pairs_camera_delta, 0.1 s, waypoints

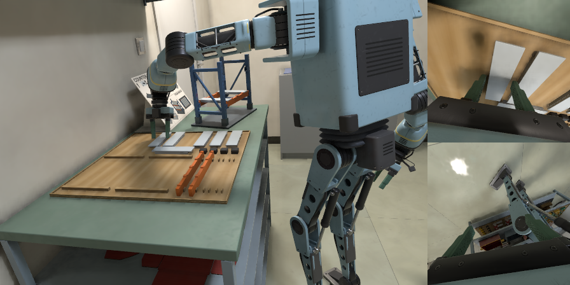R 795 194 1386, -45 86 24, -21 16 -97, 110. L -230 -30 1237, 3 100 3, 97 -2 -25, 54. Base. Camera 1271, -10 -93 -36

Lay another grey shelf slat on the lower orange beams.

R: position x=+0 y=+0 z=+1 rotation rx=-0.5 ry=-0.2 rz=+0.5 | L: position x=+0 y=+9 z=+1 rotation rx=-0.1 ry=-0.5 rz=-0.2 | base forward=+0 left=+0 turn_left=+0.0
